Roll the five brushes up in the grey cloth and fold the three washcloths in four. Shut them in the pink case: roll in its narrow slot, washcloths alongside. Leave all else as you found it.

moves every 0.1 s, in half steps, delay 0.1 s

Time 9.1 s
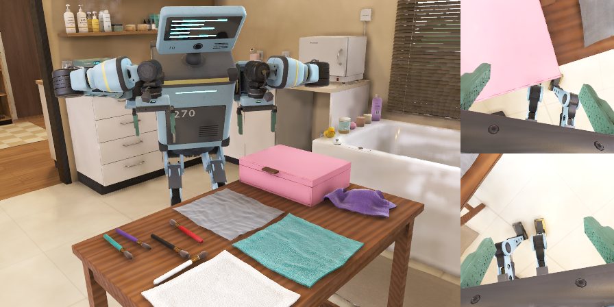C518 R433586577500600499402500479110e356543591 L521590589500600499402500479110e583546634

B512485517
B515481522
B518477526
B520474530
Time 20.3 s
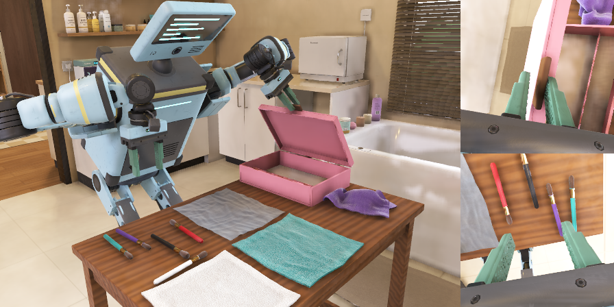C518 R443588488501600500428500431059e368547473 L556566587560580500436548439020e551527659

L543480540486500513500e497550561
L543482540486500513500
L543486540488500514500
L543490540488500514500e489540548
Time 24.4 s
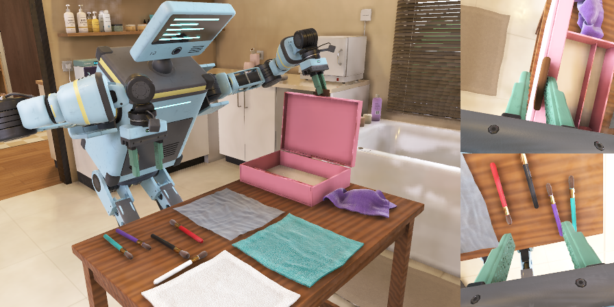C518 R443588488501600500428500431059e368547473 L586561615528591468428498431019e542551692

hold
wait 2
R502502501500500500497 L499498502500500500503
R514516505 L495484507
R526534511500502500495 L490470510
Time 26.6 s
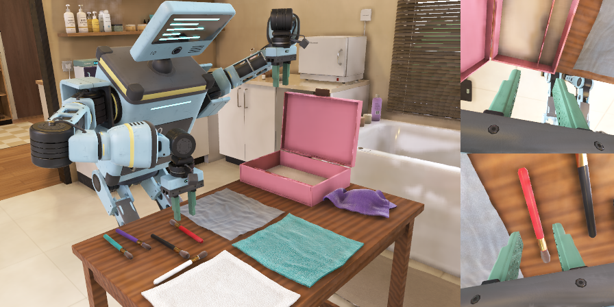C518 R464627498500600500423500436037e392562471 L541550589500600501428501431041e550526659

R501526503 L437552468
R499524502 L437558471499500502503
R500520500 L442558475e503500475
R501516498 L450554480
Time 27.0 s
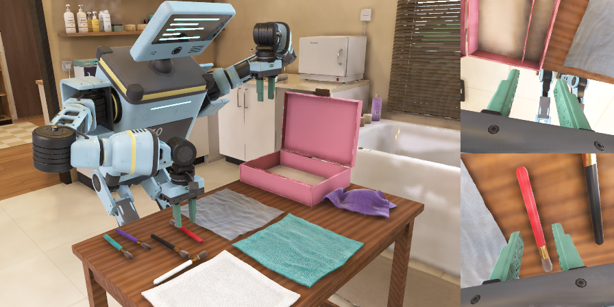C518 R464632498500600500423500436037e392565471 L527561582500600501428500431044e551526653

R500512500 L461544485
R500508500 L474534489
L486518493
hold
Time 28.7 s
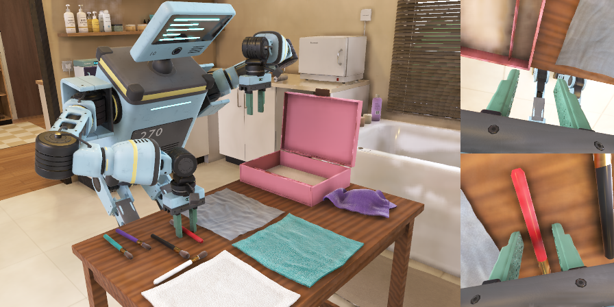C518 R464640498501600500423501436037e393569472 L519570578500600500428500431044e552526647

R500500500
hold
hold
hold
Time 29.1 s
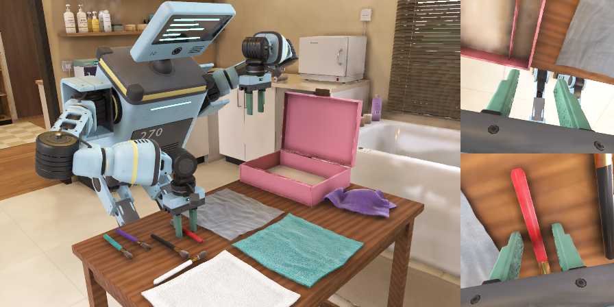C518 R464640498501600500423500436037e393569472 L520570578500600500428500431044e552526647

hold
hold
R500498500500500500470
hold
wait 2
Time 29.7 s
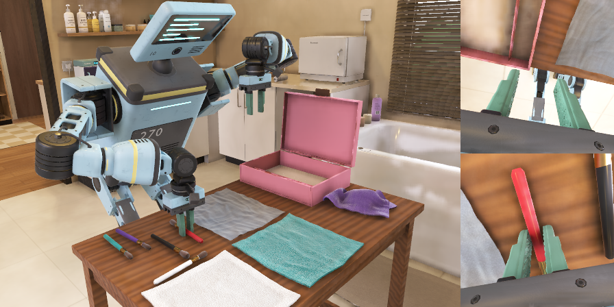C518 R464639498501600500423501436013e393569472 L519570578500600500428500431044e552526647

hold
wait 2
R502480501
R502460504
R504450508
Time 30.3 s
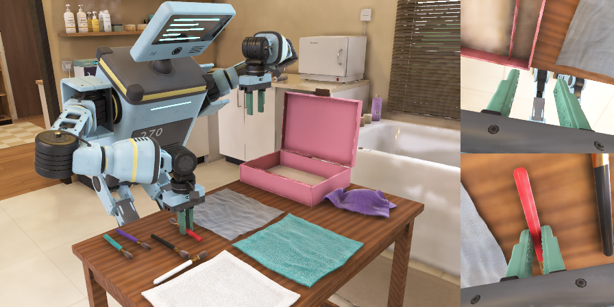C518 R465637498501600500423501436012e393569472 L520570578500600500428500431044e552526647

R506450512499502502500
R518458523499500502500
R529472535
R541480546
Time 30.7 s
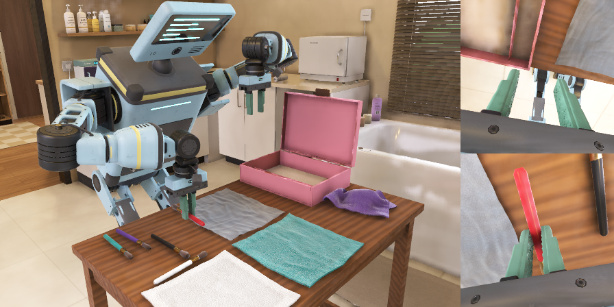C518 R467627502500600499423500436012e395565471 L519570578500600500428500431044e552526647

R550484554500498500500
R552490558e571492517
R552494555501498498500
R552500555501498498500
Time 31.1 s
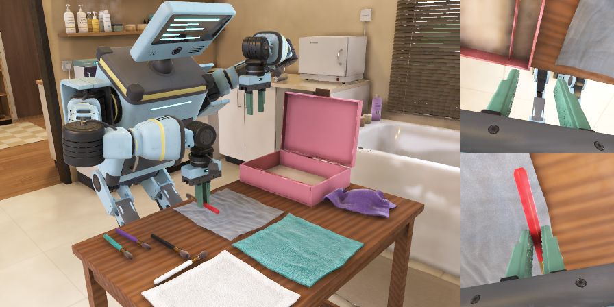C518 R478624514500600499424499435012e409563474 L520570578500600500428500431044e552526647

R552508555500498500500
R552514555500498500500
R550520551500498500500
R543526544
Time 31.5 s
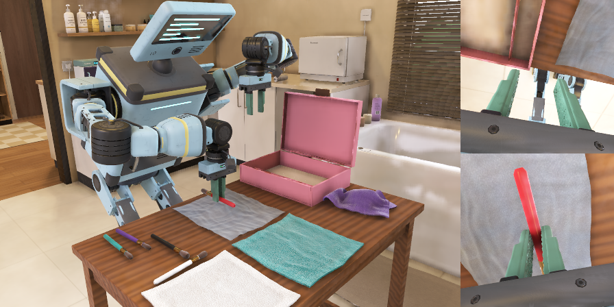C518 R490627527500600500425499434012e427566482 L520570578500600500428500431044e552526647

R533528533501498498500
R521536519
R512542511
R505540506
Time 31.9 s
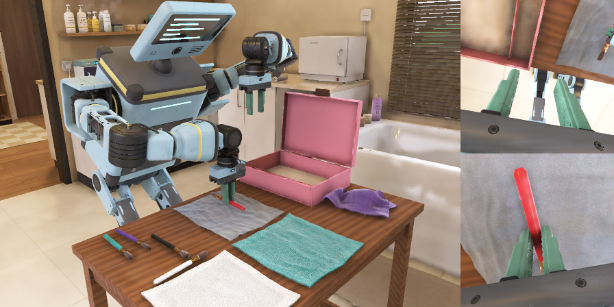C518 R495633532500600500426500433012e432569486 L520570578500600500428500431044e552526647

R501532503
R500518500
hold
hold
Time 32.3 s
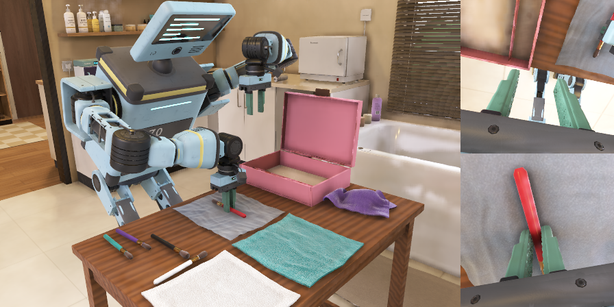C518 R495639532500600500426500433012e433573487 L519570578500600500428500431044e552526647

hold
R500500500499500502510
R500500500499500502509
hold
hold
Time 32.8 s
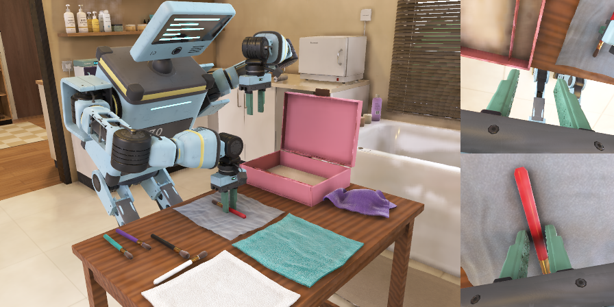C518 R495639532500600500426500433021e433573488 L519570578500600500428500431044e552526647

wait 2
R500480500
R500458500500500500503
R499448497
R495452494500500500505
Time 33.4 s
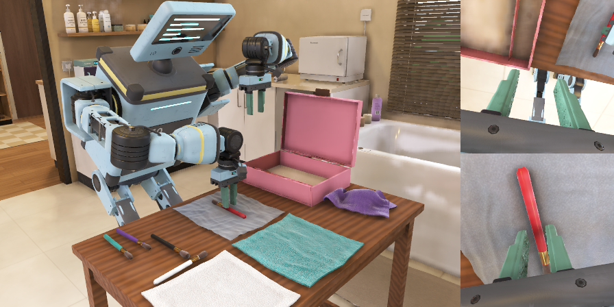C518 R495633532500600500426500433024e433571487 L520570578500600500428500431044e552526647

R485458480
R471466465500498500500e463472472
R456472448
R447476439500498500505
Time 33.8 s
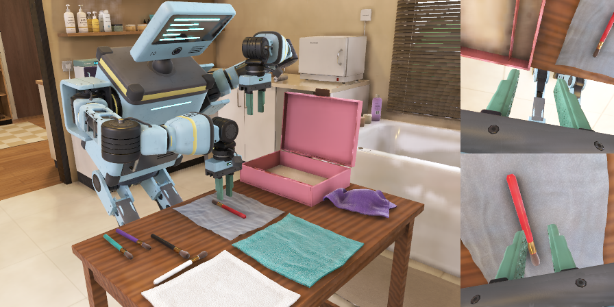C518 R491625527500600500426500433027e429565483 L520570578500600500428500431044e552526647

R443480431
R441484427502498501500
R443490431
R445496435500498500500
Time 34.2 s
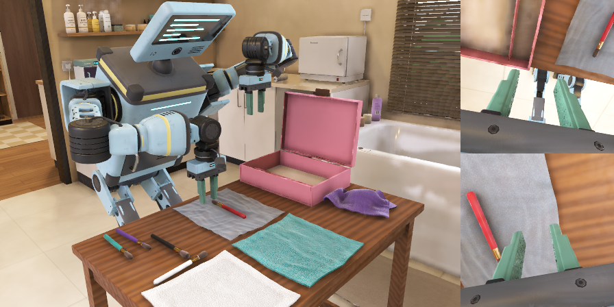C518 R477620510500600500427500432032e408562474 L519570578500600500428500431044e552526647

R447502436
R443508434499498502503
R440514432e424496491
R441520430
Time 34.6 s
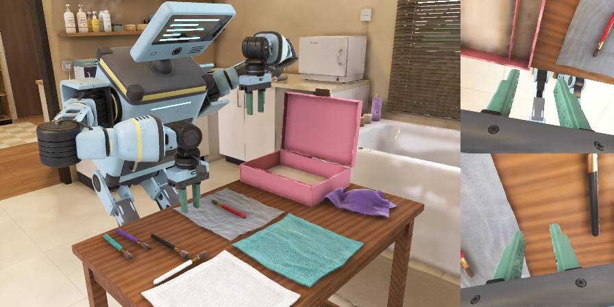C518 R467621498500600500428500431035e396562471 L520570578500600500428500431044e552526647

R446522434500498500500
R451528441
R463532455
R474536470
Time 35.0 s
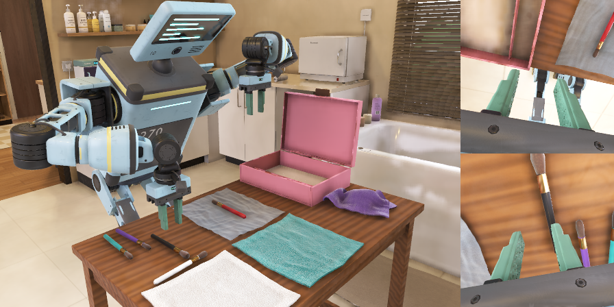C518 R456627484500600500429500430035e381563471 L519570578500600500428500431044e552526647

R487542484
R496546495
R500542500
R499534502
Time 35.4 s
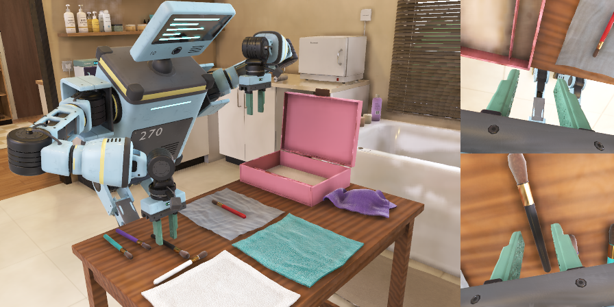C518 R453636481500600500429500430035e377566471 L520570578500600500428500431044e552526647

R500520500
hold
hold
hold
R500500500500498500472
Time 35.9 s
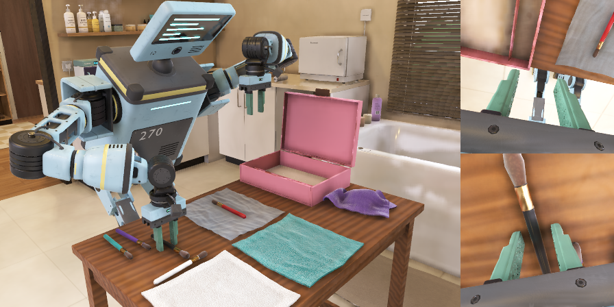C518 R453639481500600500429500430035e378569472 L520570578500600500428500431044e552526647

hold
R500500500500500500500
hold
hold
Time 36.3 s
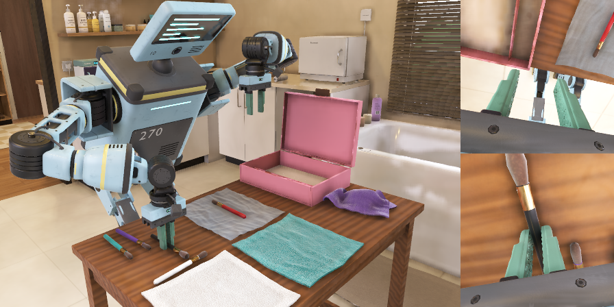C518 R453639481500600500429500430012e378569472 L519570578500600500428500431044e552526647

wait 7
R502478501
R502456504e499476497
R507446507502500497500
R513450514505502496500
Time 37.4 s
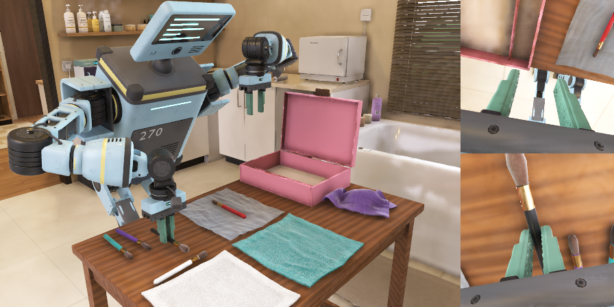C518 R454633482500600500429500430012e378566471 L520570578500600500428500431044e552526647

R526460530508502491500
R541470550511502488500
R551478567512502486500
R556482578514502487500
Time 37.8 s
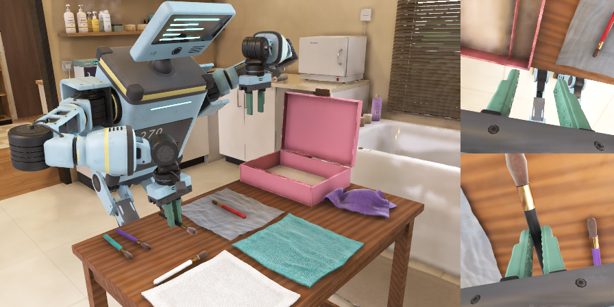C518 R460625490507600506428510431012e379564471 L519570578500600500428500431044e552526647

R556488580515502486500e542504500
R557492579513502485500
R554498574512502486500
R550504571511502488500
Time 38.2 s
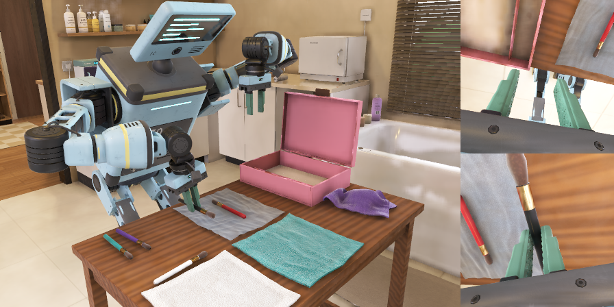C518 R472623507517597516429523434012e389565471 L519570578500600500428500431044e552526647

R550512571511502488500
R550520571511500488500
R549526566512500486500e545524512
R545530558511502488500e536524511
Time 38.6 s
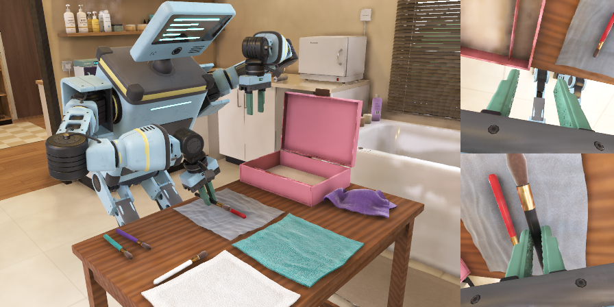C518 R484627524527593525431536437012e401572473 L520570578500600500428500431044e552526647

R534532543508502491500e528530512
R524536529505502493500
R517536517
R510532510
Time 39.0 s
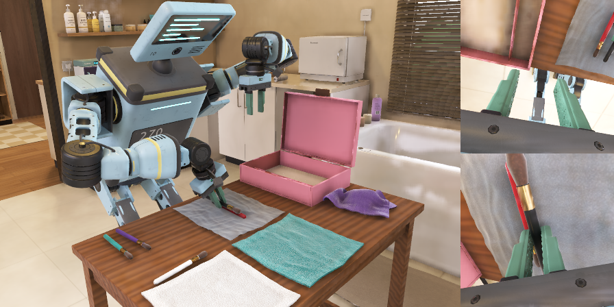C518 R490634531531591528432542439012e407578476 L519570578500600500428500431044e552526647

R505520503
hold
hold
hold
R500500500500500500510
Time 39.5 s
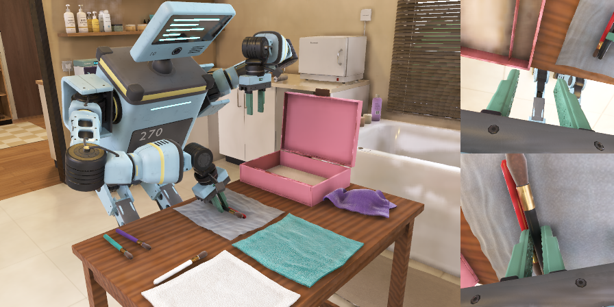C518 R491637532532591528432542439012e407579476 L519570578500600500428500431044e552526647

R500500500500500500509
hold
hold
hold
